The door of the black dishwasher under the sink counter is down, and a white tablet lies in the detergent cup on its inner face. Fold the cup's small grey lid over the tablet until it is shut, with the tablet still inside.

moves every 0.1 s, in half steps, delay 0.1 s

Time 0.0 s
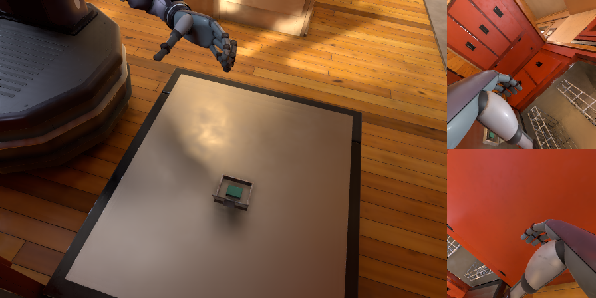C554 R324594361588518457457492410114t515476637i521609641m504609641r487610636l472611618e233536457 L493588371489509401401512512114t515524637i521391641m504391640r487390636l472389618e490501419

hold
Lt508495502i500496499m500499500
Lt538472503i502482494m500491500r500495500l500499500
Lt566435490i503471487m500467495r498482496l497494496
Lt562403466i505460475m500458490r496467489l494487491
Lt518392447i504474482m500454478r496464484l489479483
Lt483420455i502487490m500474484r496469480l489479481
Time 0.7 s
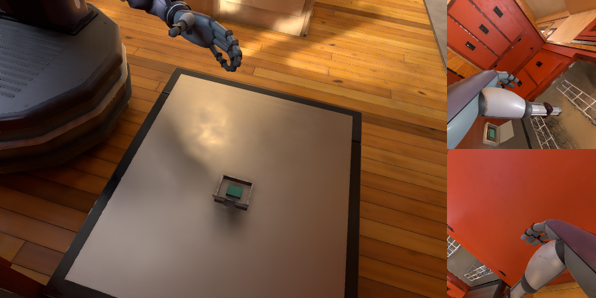C554 R324594361588518457457492410114t515476637i521609641m504609641r487610636l472611618e233536457 L493588371489509401401512512064t591427609i526349618m504346630r484357626l466379611e490501419

Lt474457475i501492491m500486489r498488490l493490490
Lt485487494i499499500r499495495l497496495
Lt495507506i491528521m499525516r500514511l500501501
Lt492526514i489575535m500592521r503561523l502528514
Lt480543512i492597524m502626479r507612495l510578506
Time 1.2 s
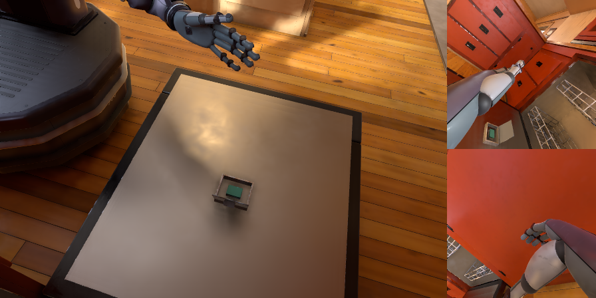C554 R324594361588518457457492410114t515476637i521609641m504609641r487610636l472611618e233536457 L493588371489509401401512512020t563389590i521360628m503347631r482351622l460372606e490501419

Lt465553500i498581504m503599443r509605447l516594469
Lt468543492i500542495m503542442r507559434l514565447
Lt480526494l508521456
Lt492510496i500504498
Lt496505498i500503498m500500498r500500497l501500494
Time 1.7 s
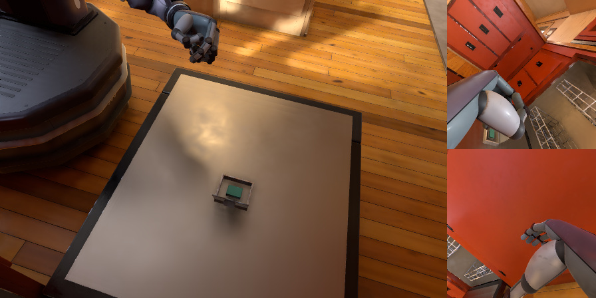C554 R324594361588518457457492410114t515476637i521609641m504609641r487610636l472611618e233536457 L492588371489509401401512512000t525451592i516455642m506465581r491468572l478469567e490501419

L499502491503498498500r500500498l500499496
L499508479509494495500t498502498
L500516462515488493500l500499498
L500524446520482490500
L501530433527478486500
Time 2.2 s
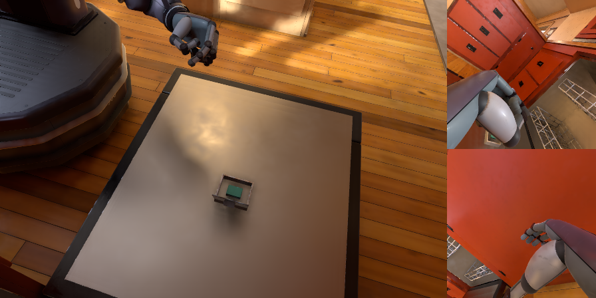C554 R324594362588518457457492410114t515476637i521609641m504609641r487610636l472611618e233536457 L493590368494514401401514508000t522453589i516457640m506465580r492468570l478468563e491501416

L499536423530474484500
L501538417533472482500
L500542413533472482500
L501542410536472482500
L502542412536472482500
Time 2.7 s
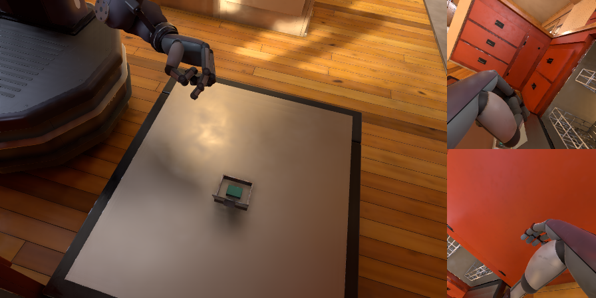C554 R324594361588518457457492410114t515476637i521609641m504609641r487610636l472611618e233536457 L494600350517536408404527493000t522453589i516457640m506465580r492468570l478468563e492505404

L502544412534472483500
L502546412533470482500
L502546412533470482500
L502548412535470481500e481560427
L503548414535472481500e474566427
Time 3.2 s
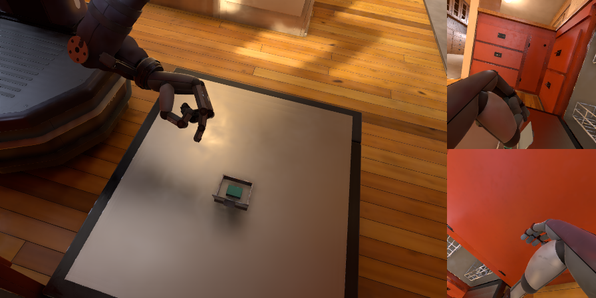C554 R324594361588518457457492410114t515476637i521609641m504609641r487610636l472611618e233536457 L496611332541553426412543482000t522453589i516457640m506465580r492468570l478468563e489516389

L504552415533472482500
L504554415533472482500
L507556416534470483500
L506554423533472484500
L507552432531474485500
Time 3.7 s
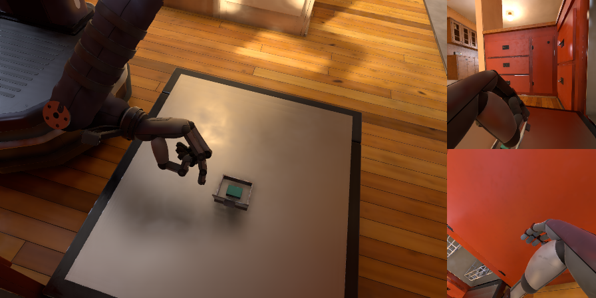C554 R324594361588518457457492410114t515476637i521609641m504609641r487610636l472611618e233536457 L499623316561562451423559477000t522453589i516457640m506465580r492468570l478468563e481531372

L507546446525480487500
L506540461520484490500
L504526476512488493500
L502514487507494496500
hold
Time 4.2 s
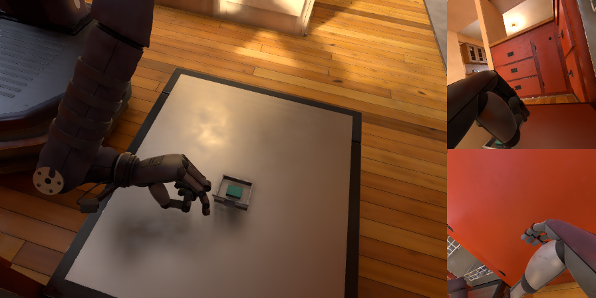C554 R324594361588518457457492410114t515476637i521609641m504609641r487610636l472611618e233536457 L500631308571562467430568477000t522453589i516457640m506465580r492468570l478468563e472540363

hold
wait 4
L501496502
hold
hold
L500498500
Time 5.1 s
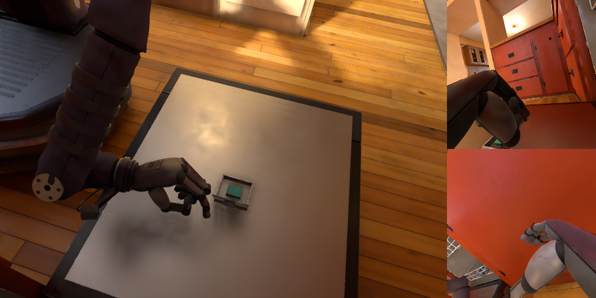C554 R324594361588518457457492410114t515476637i521609641m504609641r487610636l472611618e233536457 L500631308571562467430568478000t522453589i516457640m506465580r492468570l478468563e472540363

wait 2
L506510510
L515520524
L523532537e503520528
L527536544
L527532551
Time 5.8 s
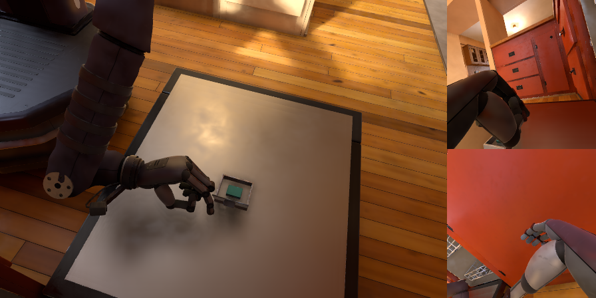C554 R324594361588518457457492410114t515476637i521609641m504609641r487610636l472611618e233536457 L504635313571562467430568477000t522453589i516457640m506465580r492468570l478468563e472542366

L522526555
L521516560
L518510564
L519508566
L518508564
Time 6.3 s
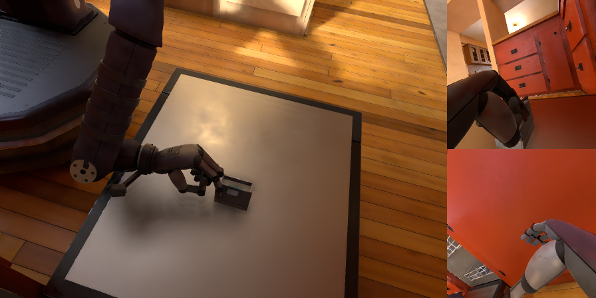C554 R324594361588518457457492410114t515476637i521609641m504609641r487610636l472611618e233536457 L508639325571562467430568478000t522453589i516457640m506465580r492468570l478468563e475543372

L519514561e514504538
L517518558
L515524552
L512528542
L510528531
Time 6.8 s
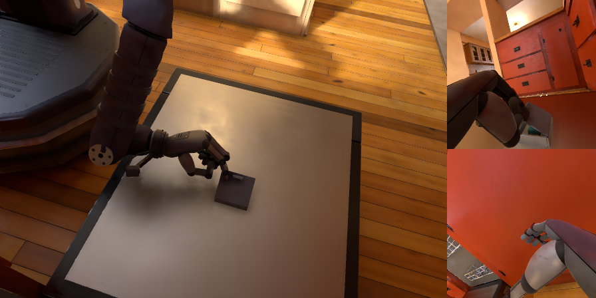C554 R324594361588518457457492410114t515476637i521609641m504609641r487610636l472611618e233536457 L512644338571562467430568478000t522453589i516457640m506465580r492468570l478468563e476545379

L506526525
L502524515
L504522510
L502520503
L501520502
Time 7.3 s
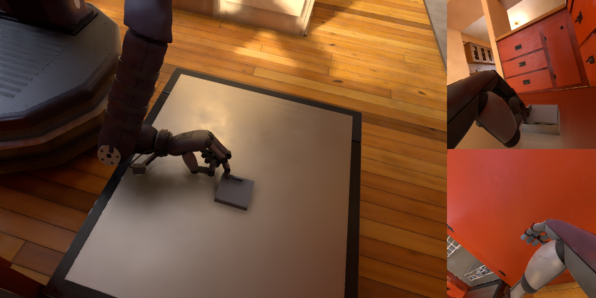C554 R324594361588518457457492410114t515476637i521609641m504609641r487610636l472611618e233536457 L513648340571562467430568477000t522453589i516457640m506465580r492468570l478468563e475549380

L499520503i500501501
L499520503i500502500
L501520502
hold
L504520502
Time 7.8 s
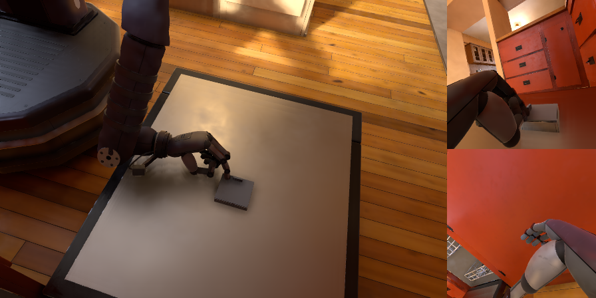C554 R323594362588518457457492410114t515476637i521609641m504609641r487610636l472611618e233536457 L512649340572561466431569477000t522453589i516455641m506465580r492468570l478468563e473550380

Li500504500
hold
Li500505499
L504510502
L504492502
L502466503503500505500i500506498
L500436504503500505500e540438511
L495408503i500501499e547418511
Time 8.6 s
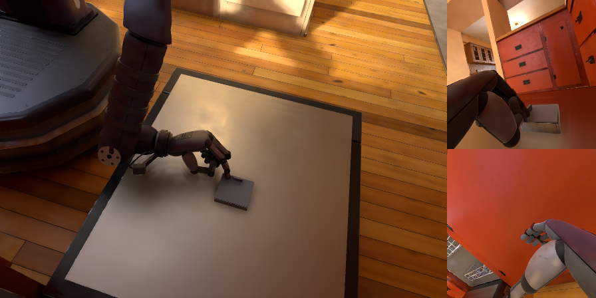C554 R324594361588518457458492410114t515476637i521609641m504609641r487610636l472611618e233536457 L513645341571563467430568478000t522453589i516461640m506465580r492468570l478468563e477545381

L491394505500498504500i500499500e548408513
R500500500 L487392506i500498500e543406509
L484394505501500502500i499497501e536412508
L484406508501500502500
L484422508
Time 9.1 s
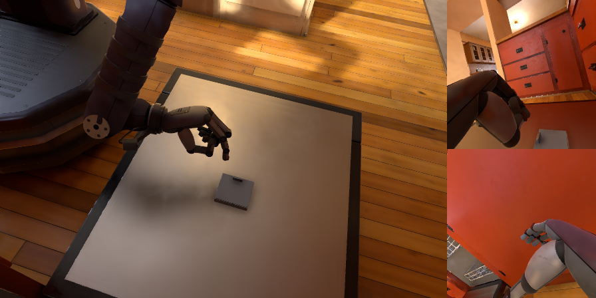C554 R324594361588518457457492410114t515476637i521609641m504609641r487610636l472611618e233536457 L510625342569565468428566478000t522453589i516459640m506465580r492468570l478468563e486526383

L487446506i500499500
L493472504500500500500
L497488502
L500496500
hold
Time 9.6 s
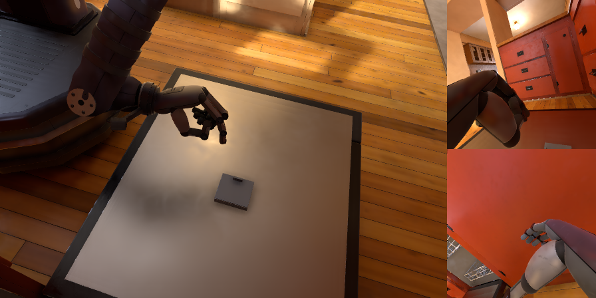C554 R324594361588518457457492410114t515476637i521609641m504609641r487610636l472611618e233536457 L508616343569565468428566478000t522453589i516458640m506465580r492468570l478468563e487521383

hold
hold
hold
hold
hold
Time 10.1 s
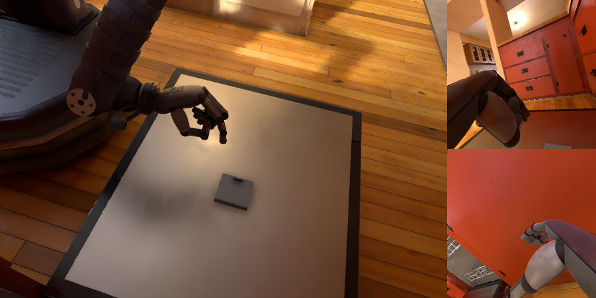C554 R324594361588518457457492410114t515476637i521609641m504609641r487610636l472611618e233536457 L508616343569565468428566478000t522453589i516458640m506465580r492468570l478468563e487521383

hold
hold
hold
hold
hold
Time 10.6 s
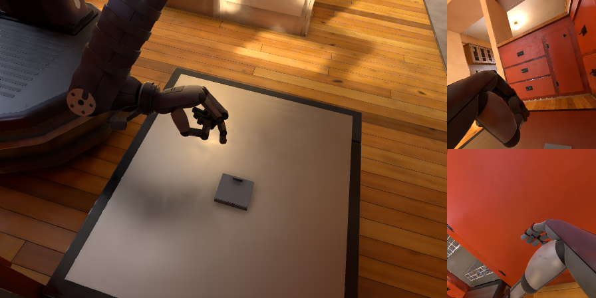C554 R324594361588518457457492410114t515476637i521609641m504609641r487610636l472611618e233536457 L508616343569565468428566478000t522453589i516458640m506465580r492468570l478468563e487521383

done
